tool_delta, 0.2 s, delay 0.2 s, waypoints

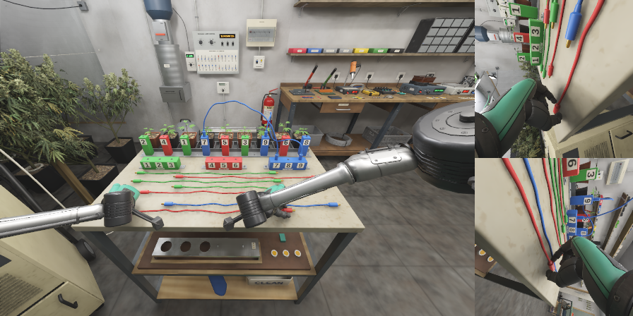R 157 438 322, 71 71 0, 0 -1 100, 9, tips 14 30 124, 15 64 126, 7 43 74, -10 40 66, -22 39 59. L -388 438 325, -71 71 1, 0 1 -100, 12, tips 14 -28 124, 15 -66 125, 6 -44 74, -10 -40 66, -22 -39 60. Base. Head 0 28. Camera 450, 0 58 81, 100 0 0

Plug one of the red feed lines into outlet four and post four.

R503502500500500500492t501505500i501494500m500500500r500500500l500500500 L500500500500500500488t504471490i505528489m500500495r500500496l502500496 B500499500
